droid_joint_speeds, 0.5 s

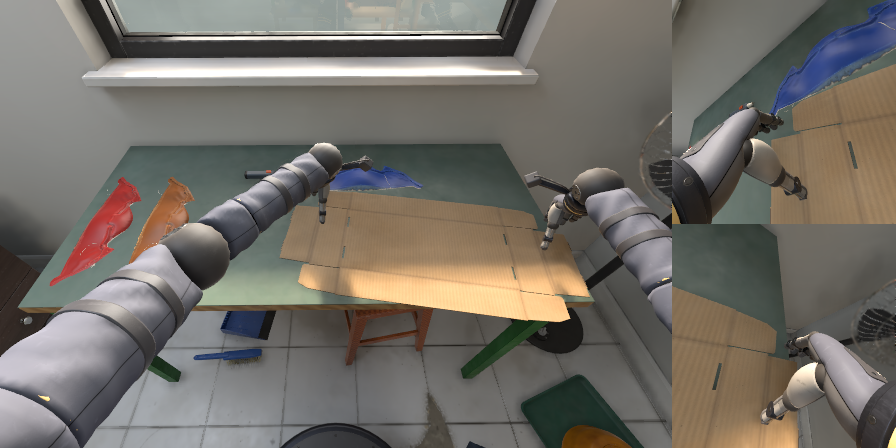R joints 40 48 -33 63 35 -67 35, 602 -533 824, -17 -1 -99, 83 -55 -13, 96, tips 15 -12 123, 21 106 124, 4 106 126, -13 107 122, -28 103 103. L joints 62 -2 -62 41 22 -73 57, 693 50 824, -15 7 -99, -95 -28 12, 96, tips 15 12 123, 21 -106 124, 4 -106 125, -13 -107 122, -28 -104 102. Torso joints 714. Base. Head 0 50. Camera 127 0 1421, 64 0 -77, 0 -100 0

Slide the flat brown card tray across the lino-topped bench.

[-0.01, -0.02, 0.00, -0.03, -0.01, 0.03, 0.00, 0.00, 0.000, 0.000, 0.000, 0.000, 0.000, 0.000, 0.000, 0.000, 0.000, 0.000, 0.000, 0.000, 0.000, 0.000, 0.000, -0.01, 0.00, 0.00, -0.02, -0.01, 0.02, 0.00, 0.00, 0.000, 0.000, 0.000, 0.000, 0.000, 0.000, 0.000, 0.000, 0.000, 0.000, 0.000, 0.000, 0.000, 0.000, 0.000, 0.000, 0.000, 0.000, 0.000, 0.00, 0.00]
